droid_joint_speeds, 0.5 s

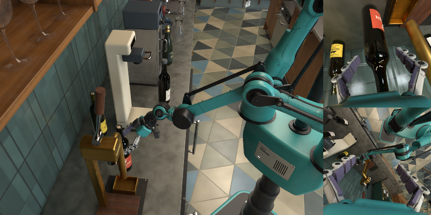R joints 31 -14 37 0 90 -31, 217 -294 832, 0 0 -100, 0 100 0, 116. L joints -57 74 129 -25 51 36, 564 -497 192, 61 -35 -71, 50 87 0, 104. Torso joints 459. Camera 924 252 1151, -46 -58 -67, -79 62 0

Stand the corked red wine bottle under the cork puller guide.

[0.00, 0.00, 0.00, 0.00, 0.00, 0.00, 0.00, 0.00, 0.01, -0.01, 0.00, 0.01, 0.00, 0.45, 0.000]
